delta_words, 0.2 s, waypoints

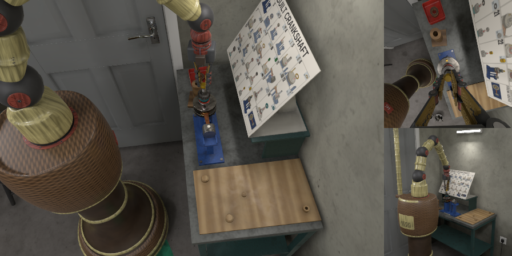R -14 797 764, -1 100 0, 99 1 -16, 18. Base. Camera 1096, -6 82 57, 100 7 0

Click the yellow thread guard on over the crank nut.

R down 9 near 1 tipaway 0 close 6 B500500500
